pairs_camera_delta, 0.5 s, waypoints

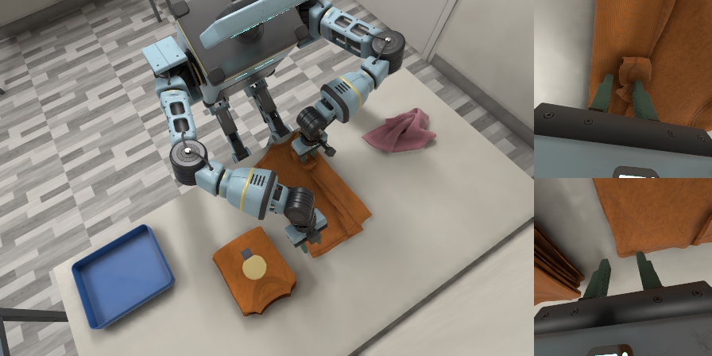R 134 201 943, 25 64 73, 84 -51 16, 40. L 145 -76 1105, 6 43 90, -85 49 -17, 30. Base. Camera 999, -7 -43 -90

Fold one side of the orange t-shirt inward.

R: position x=+0 y=-1 z=+0 | L: position x=+6 y=-4 z=+0 grip=-12 | base forward=+0 left=+0 turn_left=+0.0
